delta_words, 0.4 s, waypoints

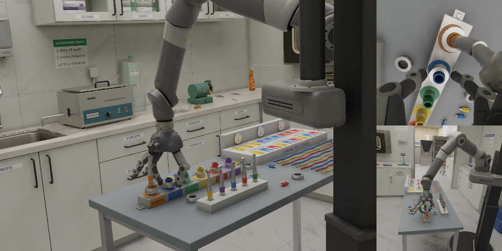R -94 455 1398, 0 100 0, -86 0 51, 49, tips 0 -37 176, 30 122 159, 0 34 178, -30 117 164. Base. Camera 1338, -1 19 98, 100 6 0

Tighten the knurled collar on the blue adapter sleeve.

R right 0 tipaway 0 close 5t500505500i500502498m500496500r500508493 B500500500
